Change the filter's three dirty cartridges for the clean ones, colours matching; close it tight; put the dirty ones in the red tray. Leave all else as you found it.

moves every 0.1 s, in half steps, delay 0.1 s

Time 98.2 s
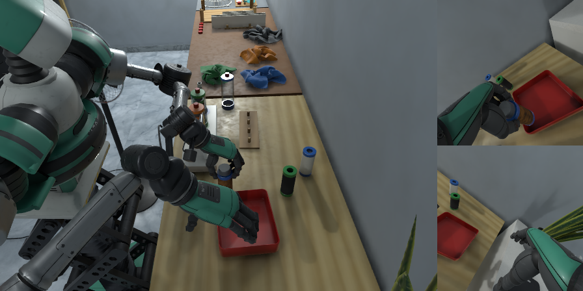C542 R496626334499600500600501500096t515488623i521606624m504606625r487607622l472604602e417595271 L499657398500600500401500487036t515478624i521428626m504427625r488434622l472432610e459625478

L510544507
L510562507
L505564504
L500558500
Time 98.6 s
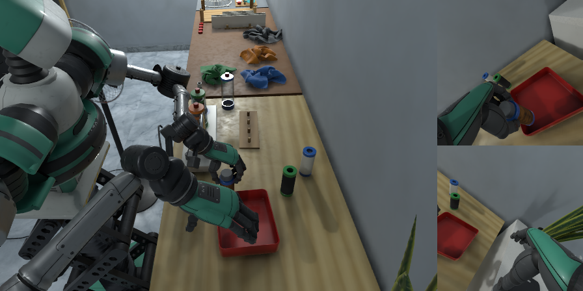C542 R496626334499600500600501500096t515488623i521606624m504606625r487607622l472604602e417595271 L501667399500600500401500487036t515478624i521428626m504427625r488434622l472432610e456629479

L500546500t502481495i499512497m501507498
L498526499500498500500t501494499i500504499m500502499
Lt500501500i500499500m500499500r500499500l500499500
Lt500501500i500499500m500499500r500498500l500498500
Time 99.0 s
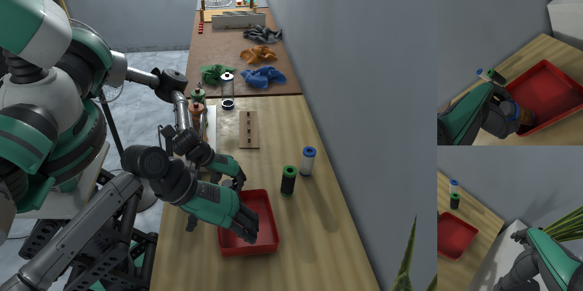C542 R496626334499600500600501500096t515488623i521606624m504606625r487607622l472604602e417595271 L501675399500600501401500487037t516479624i521427625m504427625r488434622l472432610e455632479

Lt500501500i500498500m500498500r500497500l500497500
Lt500502500i500498500m500498500r500497500l500497500
Lt500506500i500495500m500494500r500493500l500493500
Lt500509500i500492500m500492500r500485500l500485499
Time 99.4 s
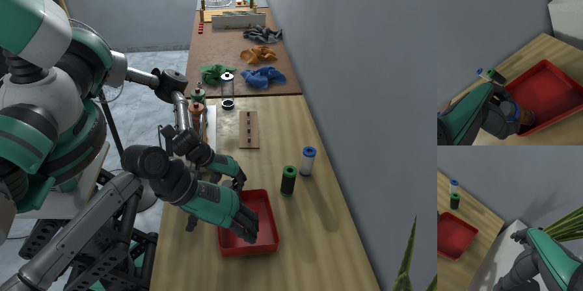C542 R496626334499600500600501500096t515488623i521606624m504606625r487607622l472604602e417595271 L501675399500600500401500486041t515481624i522425626m504425625r488431622l472429610e455632479

Lt500507500
hold
L500492500
L500466500t500503500i499498500m500497500r500497500l500497500e510484503
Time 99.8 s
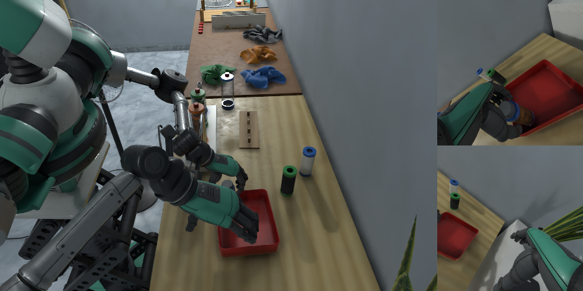C542 R496626334499600500600501500096t515488623i521606624m504606625r487607622l472604602e417595271 L501675399500600501401500486057t515489624i522417626m504417625r488416622l472415609e455631479

L502440501e515474501
L511424505t500502500m500498500e517470502
L524428514i500499500e515470505
L556446532
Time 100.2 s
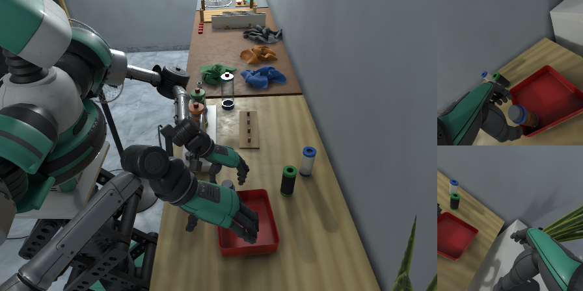C542 R496626334499600500600501500096t515488623i521606624m504606625r487607622l472604602e417595271 L502664399500600500401500486062t515492624i521415626m504415625r488414622l472412609e457627479

L583468545
L594488553
L596502554
L596510554e502484510
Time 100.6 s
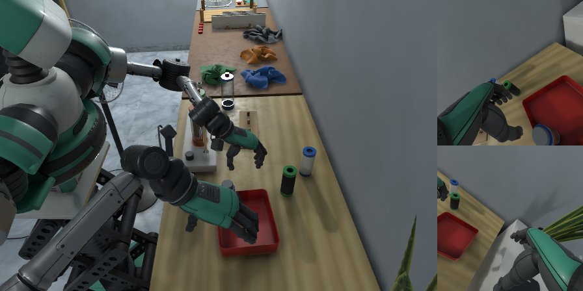C542 R496626334499600500600501500096t515488623i521606624m504606625r487607622l472604602e417595271 L519656409499600500401499486062t515492624i521415626m504415625r488414622l472412609e459621483

L596512554e505484504
L598514554e506488496
L596518554e510492489
L596518554e514490480
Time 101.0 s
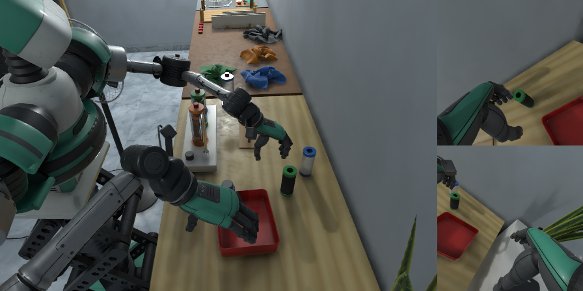C542 R496626334499600500600501500096t515488623i521606624m504606625r487607622l472604602e417595271 L537659419499600500401499487062t515492624i521415626m504415625r488414622l472412609e460619482

L597518552e517490470
L597516552e519486460
L590514548501502498500e523484453
L579510543e523480449
